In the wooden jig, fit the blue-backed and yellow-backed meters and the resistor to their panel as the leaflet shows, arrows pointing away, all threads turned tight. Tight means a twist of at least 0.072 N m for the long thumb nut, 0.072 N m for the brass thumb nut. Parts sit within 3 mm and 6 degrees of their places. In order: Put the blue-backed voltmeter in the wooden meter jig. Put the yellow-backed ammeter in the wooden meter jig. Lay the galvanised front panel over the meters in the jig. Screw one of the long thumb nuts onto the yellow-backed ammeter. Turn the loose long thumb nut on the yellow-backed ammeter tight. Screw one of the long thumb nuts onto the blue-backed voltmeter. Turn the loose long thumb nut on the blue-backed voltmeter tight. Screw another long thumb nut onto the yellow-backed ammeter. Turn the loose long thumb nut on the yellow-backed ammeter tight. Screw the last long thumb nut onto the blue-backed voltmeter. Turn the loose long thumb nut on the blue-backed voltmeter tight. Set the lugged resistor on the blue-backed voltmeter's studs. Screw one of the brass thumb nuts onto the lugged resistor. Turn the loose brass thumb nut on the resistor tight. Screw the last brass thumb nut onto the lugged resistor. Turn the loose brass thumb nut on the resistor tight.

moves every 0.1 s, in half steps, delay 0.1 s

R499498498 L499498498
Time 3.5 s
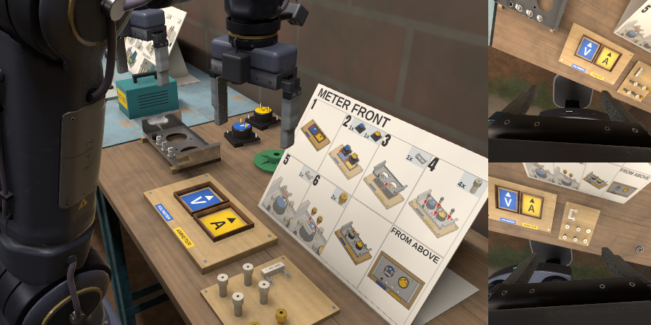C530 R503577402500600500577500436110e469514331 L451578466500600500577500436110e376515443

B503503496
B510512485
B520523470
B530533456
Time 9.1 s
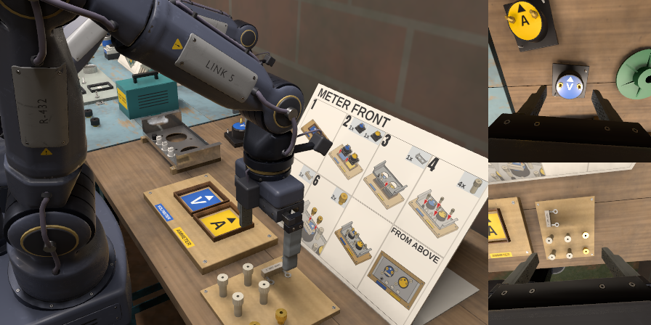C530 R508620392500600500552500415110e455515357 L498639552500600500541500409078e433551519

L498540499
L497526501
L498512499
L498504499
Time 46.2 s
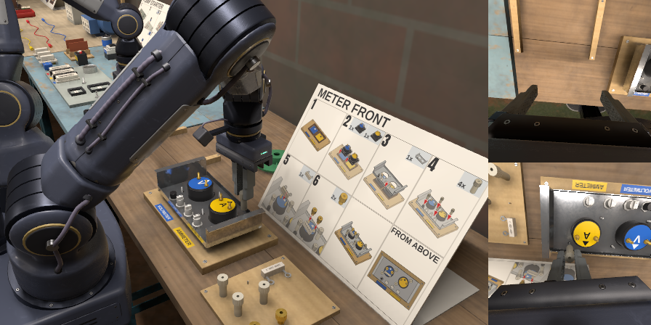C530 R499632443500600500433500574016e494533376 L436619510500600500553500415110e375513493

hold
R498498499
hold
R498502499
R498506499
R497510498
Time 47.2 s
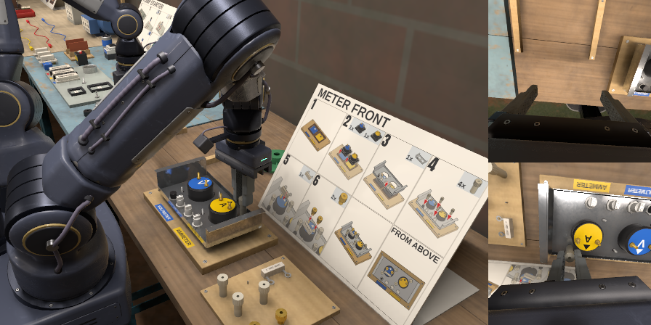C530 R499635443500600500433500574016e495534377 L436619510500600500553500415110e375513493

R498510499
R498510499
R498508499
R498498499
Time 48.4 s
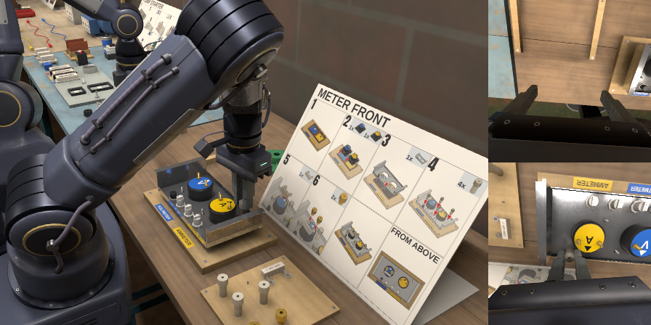C530 R499637443500600500434500575016e496535378 L436619510500600500553500415110e375513493

R498500499500612500500
R498500499500614500500
R498500499500616500500
R498500499500616500500
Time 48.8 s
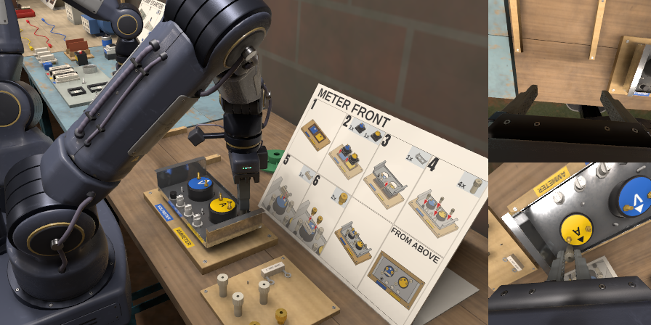C530 R499637443500600500498500600016e492531381 L436619510500600500553500415110e375513493

R498500499500614500500
R499500497498614499500
R499500497498614499500
R499500497500614500500
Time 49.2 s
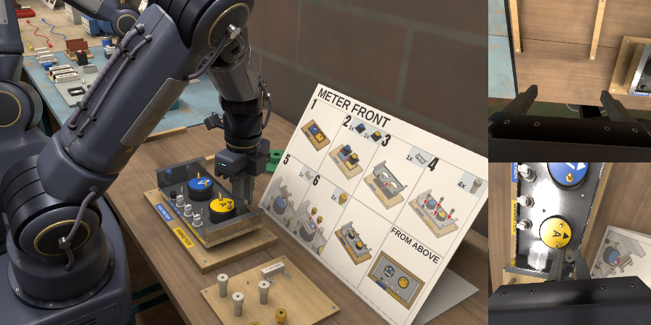C530 R499637443500600500572500569016e487527385 L436619510500600500553500415110e375513493

R499500497500614500500
R498500499498614499500
R498500499498614499500
R498500499500616500500
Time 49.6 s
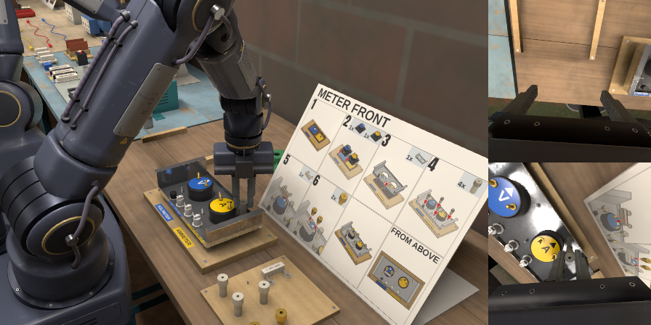C530 R499637443500600500600500494016e483524389 L436619510500600500553500415110e375513493

R498500499500616500500
R497500498500616500500
R497500498498612499500
R497500498498614499500
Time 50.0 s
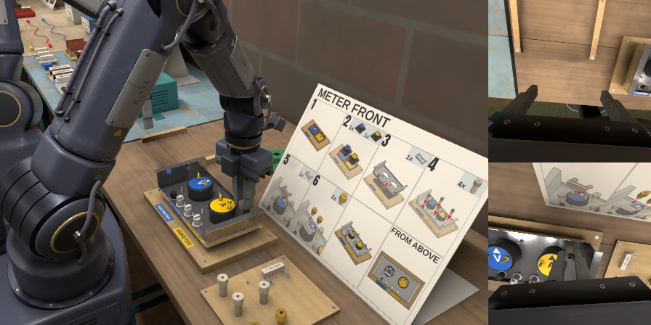C530 R499637443500600500563500423016e478522393 L436619510500600500553500415110e375513493

R498500499500614500500e482494519
R498500499500614500500
R498500499498616499500
R498500499498614499500
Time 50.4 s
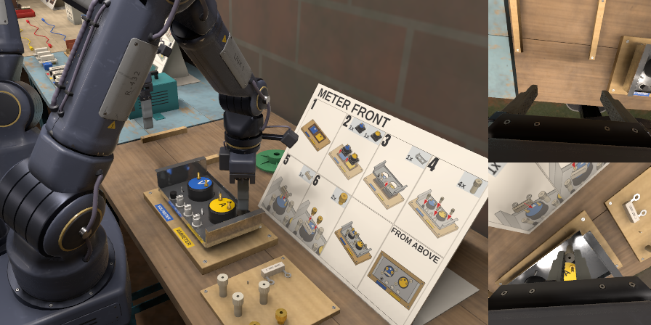C530 R499637443500600500486500401016e474520397 L436619510500600500553500415110e375513493

R498500499500614500500
R498500499500614500500
R498500499498616499500
R498500499498616499500
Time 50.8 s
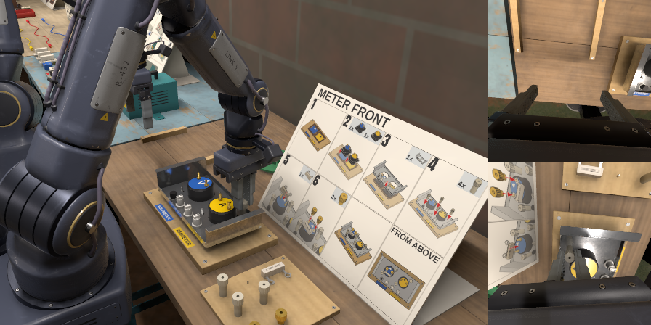C530 R499637443500600500419500441016e468519403 L436619510500600500553500415110e375513493

R498500499500614500500
R498500499501604498510
R498500499501558498509
R498500499500500500500
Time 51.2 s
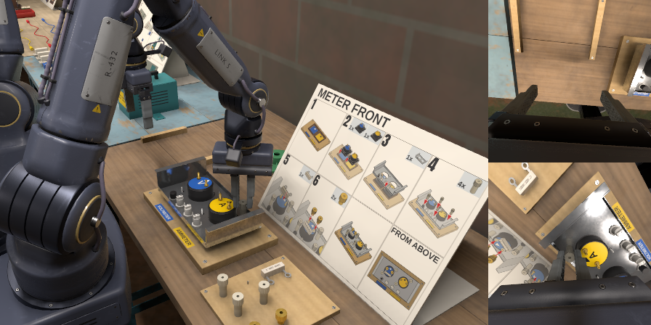C530 R499637443500600500402500518016e461518409 L436619510500600500553500415110e375513493

R498500499500444500500
R499498497500406500500
R499498497500390500500
R498498499500386500500e537502465
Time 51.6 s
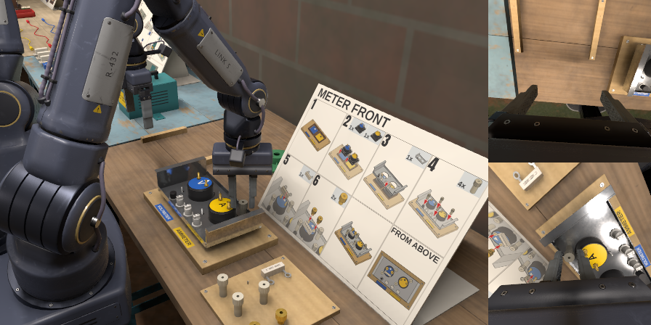C530 R499637443500600500400500491025e463518407 L436619510500600500553500415110e375513493

R500498500500386500500
R499498497500390500500
R499498497502388501500
R498498499502388501500
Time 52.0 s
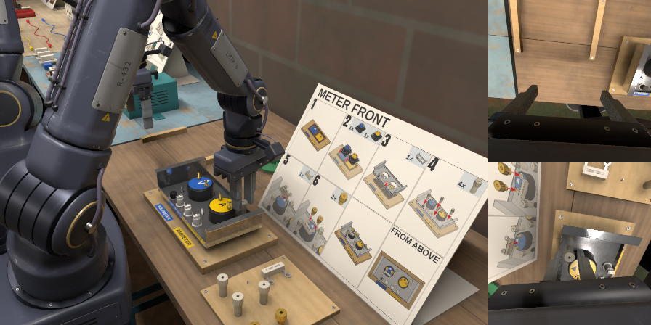C530 R499637443500600500438500422025e470519401 L436619510500600500553500415110e375513493

R500500500500388500500
R498500499500386500500
R498498499500388500500
R499498497500390500500
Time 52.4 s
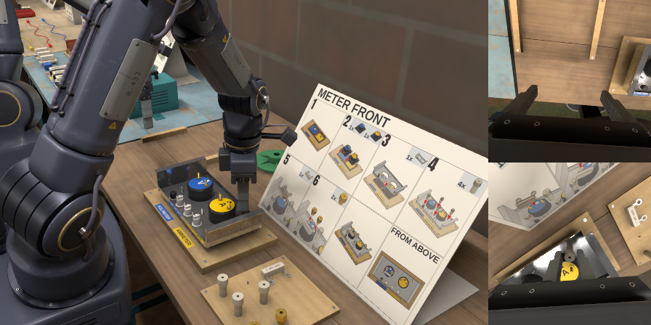C530 R499637443500600500514500401025e475520396 L436619510500600500553500415110e375513493

R499498497500390500500
R498500499500388500500
R498500499500386500500
R498500499500388500500
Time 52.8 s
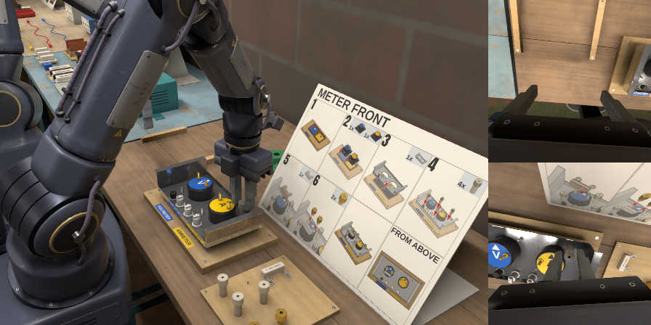C530 R499637443500600500580500440025e480522391 L436619510500600500553500415110e375513493

R500498500500390500500
R498498499500388500500
R498498499500386500500
R498500499500386500500
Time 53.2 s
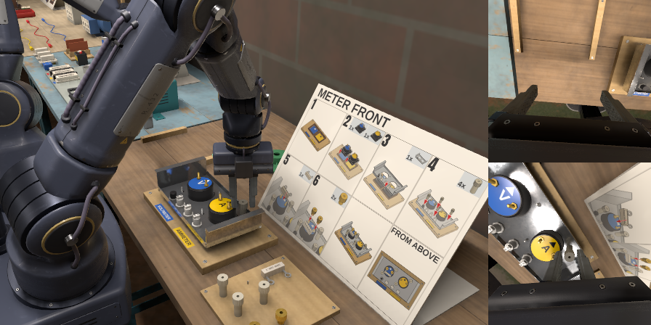C530 R499636443500600500599500516025e484525387 L436619510500600500553500415110e375513493

R499500497500386500500
R499498497500388500500
R498498499500386500500
R498498499500386500500
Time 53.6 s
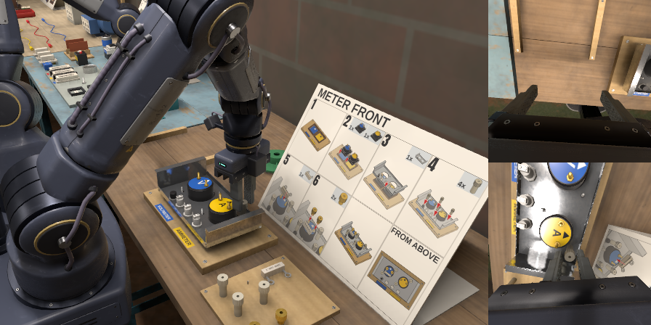C530 R499636443500600500557500582025e488528383 L436619510500600500553500415110e375513493

R498500499500388500500e526524479
R498500499500386500500
R498500499500386500500
R500498500500394500475
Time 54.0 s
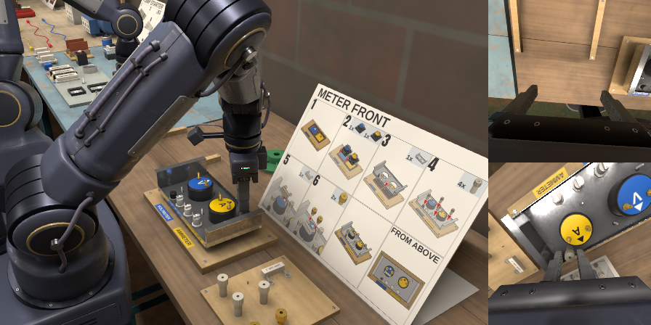C530 R499637443500600500481500598025e493532380 L436619510500600500553500415110e375513493

R498498499500426500500
R500498500500464500500
hold
hold
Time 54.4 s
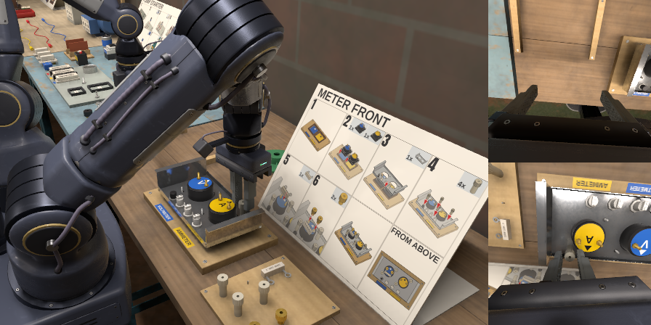C530 R499636443500600500433500574025e496535378 L436619510500600500553500415110e375513493

hold
hold
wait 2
R497500498500546500500
R497500498500592500500
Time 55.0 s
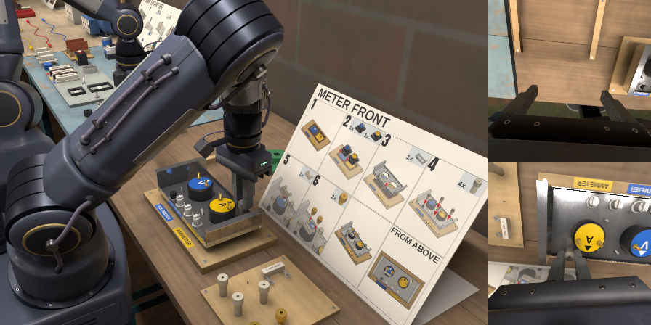C530 R499636443500600500433500574016e496535378 L436619510500600500553500415110e375513493

R498500499500612500500
R498500499500614500500
R498500499500616500500
R498502499500616500500
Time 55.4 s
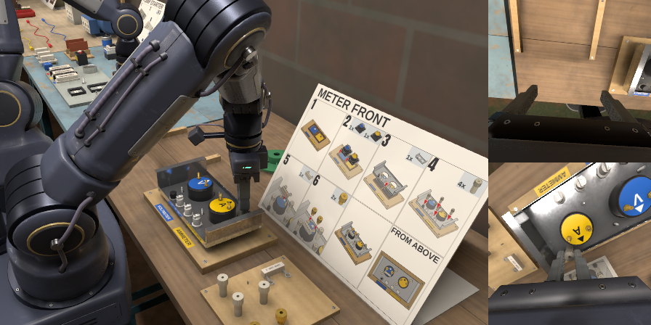C530 R499636443500600500498500600016e492531381 L436619510500600500553500415110e375513493

R498502499500614500500
R498502499500614500500
R498500499501616498500
R498500499501618498500
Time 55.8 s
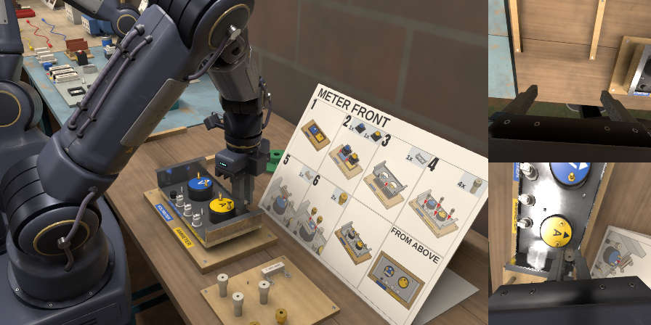C530 R499636443499600500571500570016e488527384 L436619510500600500553500415110e375513493

R498500499500618500500
R498500499500616500500
R498500499500614500500
R498500499500614500500
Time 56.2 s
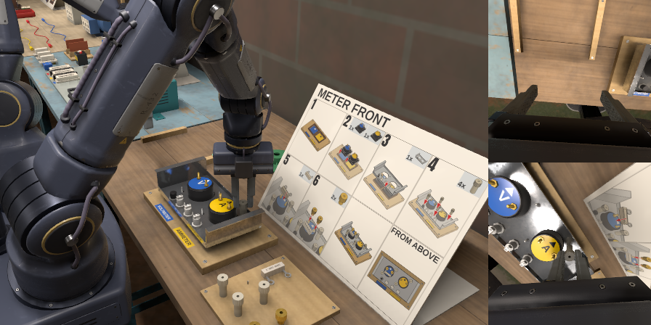C530 R499636443500600500599500484016e482523389 L436619510500600500553500415110e375513493

R498500499500614500500
R498500499500614500500
R498500499500616500500
R498500499500616500500e484494520
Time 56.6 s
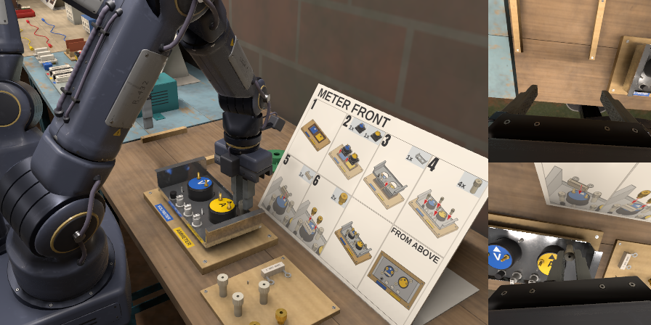C530 R499636443500600500564500423016e478521392 L436619510500600500553500415110e375513493

R498500499500618500500
R498500499500618500500
R498500499500612500500
R498500499500614500500
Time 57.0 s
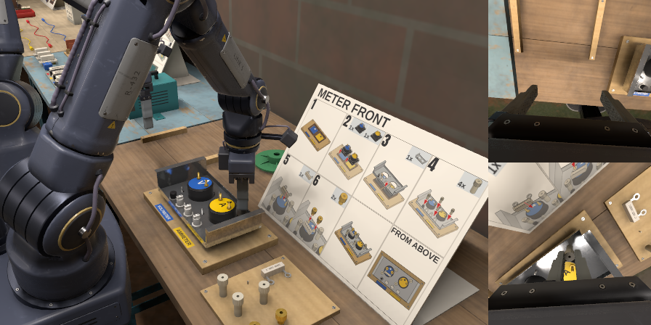C530 R499636443500600500486500401016e474520397 L436619510500600500553500415110e375513493

R498500499500614500500
R498500499500618500500
R499500497500616500500
R499500497499614502500
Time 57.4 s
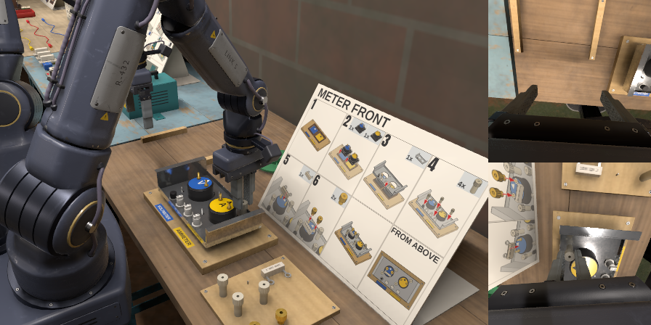C530 R499636443500600501418500443016e468518402 L436619510500600500553500415110e375513493

R497500498499614502500
R497500498498606499510
R497500498498558499508
R497500498499500502500
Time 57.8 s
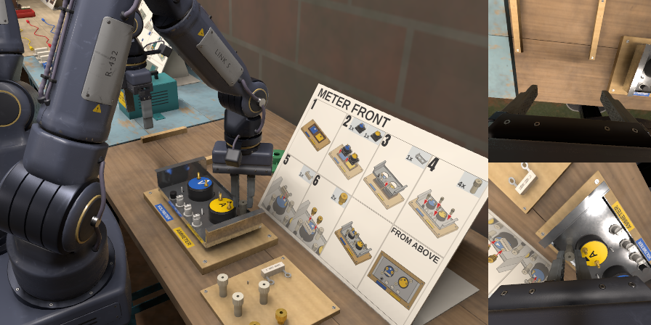C530 R499636443500600501402500518016e461518409 L436619510500600500553500415110e375513493

R498500496499442502500
R498500496500406500500
R500498500500390500500
R500498500500388500500
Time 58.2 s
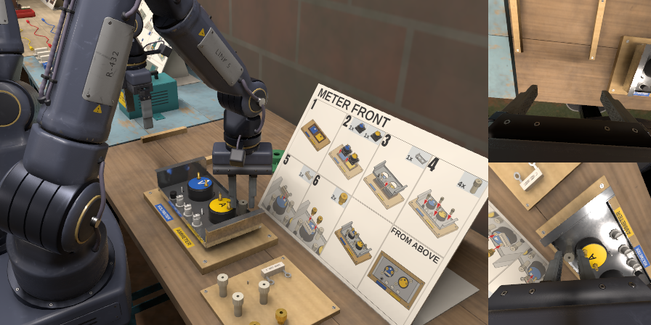C530 R499637443500600500400500491024e464518407 L436619510500600500553500415110e375513493

R500498500502386501500e537506465
R499500497502388501500
R499500497500386500500
R498498499500388500500
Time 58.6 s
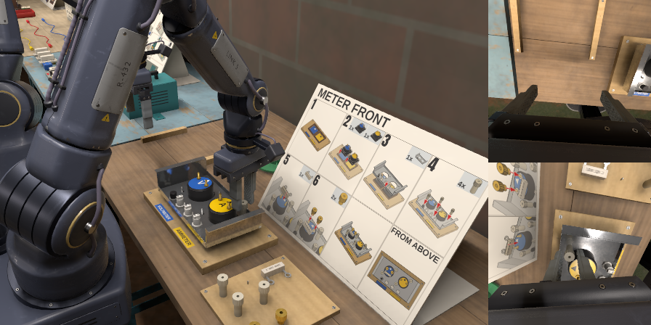C530 R499637443500600500437500422024e470519400 L436619510500600500553500415110e375513493

R498498499500386500500
R498500499502388501500
R498500499500388500500
R499498497500390500500
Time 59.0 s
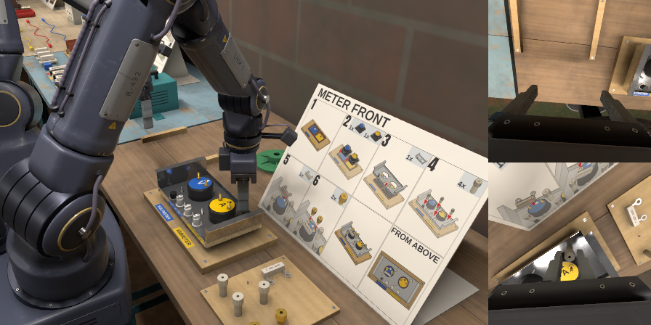C530 R499637443500600500513500401024e475520395 L436619510500600500553500415110e375513493

R498498499500388500500
R500498500500386500500
R498500499500386500500
R499500497500386500500
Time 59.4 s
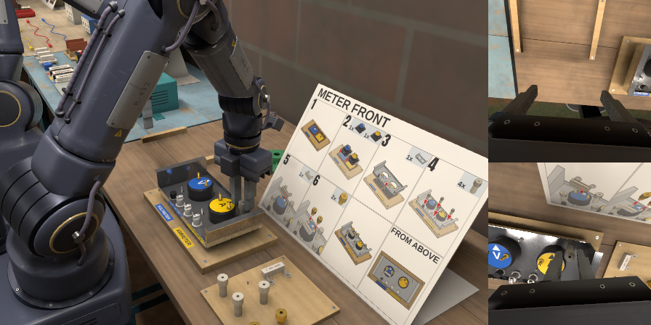C530 R499637443500600500580500440024e480522391 L436619510500600500553500415110e375513493

R498500499500388500500
R498498499500388500500
R498498499500388500500
R498500499502390501500
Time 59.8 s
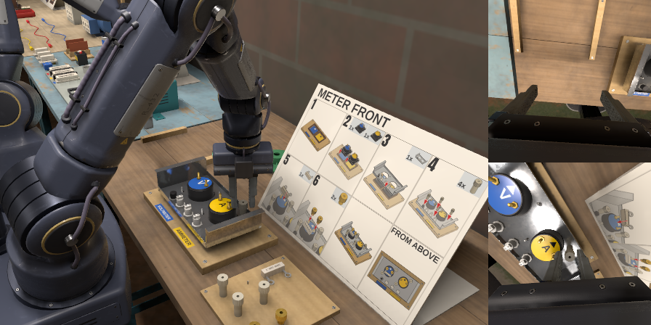C530 R499636443500600500596500526024e485526386 L436619510500600500553500415110e375513493

R498500499500390500500
R501500498500388500500e526522479
R498498499500388500500
R499498497500386500500
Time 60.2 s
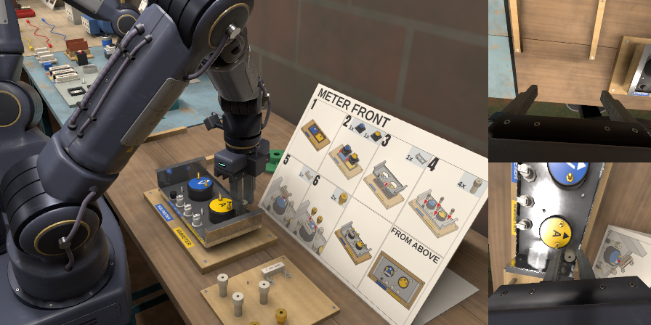C530 R499637443500600500558500582024e489528383 L436619510500600500553500415110e375513493

R498498499500386500500
R498500499500386500500
R498500499500388500500
R498500499502394501476
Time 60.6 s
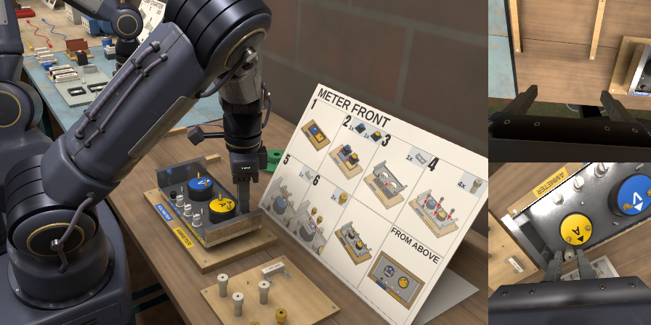C530 R499637443500600500481500598024e493532380 L436619510500600500553500415110e375513493

R498500499502428501500
R500498500500468500500
R498498499500490500500
hold
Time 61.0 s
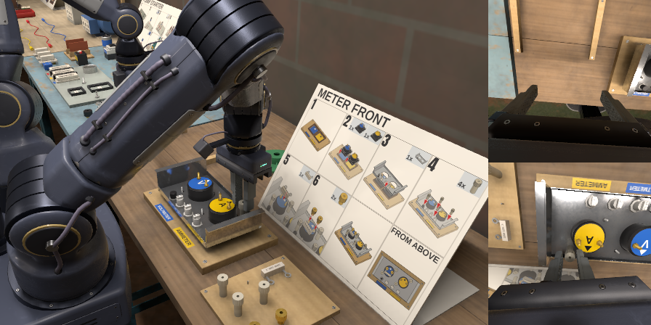C530 R499637443499600500434499575017e496535377 L436619510500600500553500415110e375513493

hold
hold
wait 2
R498500499500546500500
R498500499500592500500
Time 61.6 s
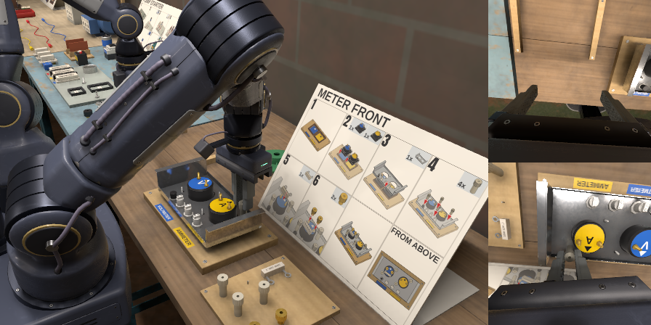C530 R499637443499600500433499574017e496535377 L436619510500600500553500415110e375513493

R498500499500614500500
R498500499498616499500
R498500499498614499500
R498500499500614500500
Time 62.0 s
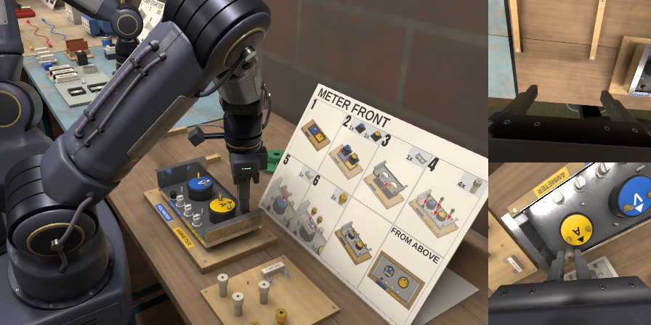C530 R499637443500600500499500600017e492531381 L436619510500600500553500415110e375513493

R498500499500614500500e484486516
R498500499498618499500
R498500499500616500500
R498500499500614500500
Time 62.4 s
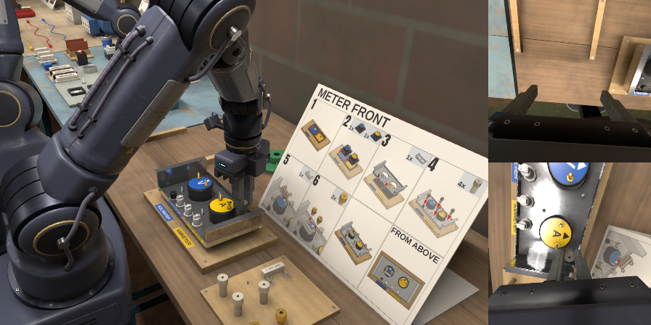C530 R499637443500600500573500569017e488528384 L436619510500600500553500415110e375513493

R498500499500616500500
R498500499500614500500
R498500499500616500500
R498500499499616502500
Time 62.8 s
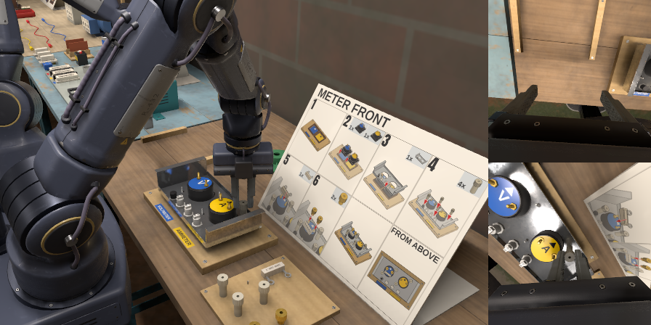C530 R499637443500600501600500494017e483524388 L436619510500600500553500415110e375513493

R498500499499616502500
R497500498500616500500
R497500498500614500500
R498500499500614500500
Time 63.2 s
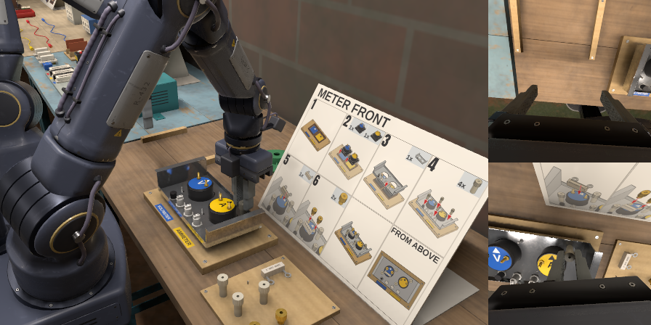C530 R499637443500600500563500423017e478522392 L436619510500600500553500415110e375513493

R498500499500616500500
R497500498500616500500
R497500498500618500500
R497500498500614500500e480496522
